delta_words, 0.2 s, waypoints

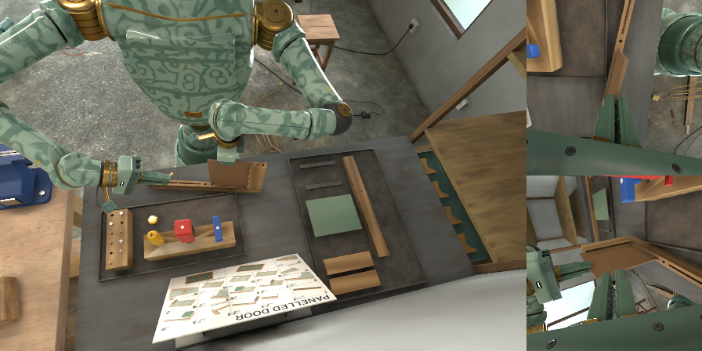R -195 719 314, 87 48 16, -44 87 -22, 6. L -30 730 390, -4 100 0, 0 0 100, 3. Base. Camera 961, 10 90 43, 99 -11 0

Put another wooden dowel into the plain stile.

R right 0 close 6 L right 2 down 2 tipleft 1 close 3 B500500500
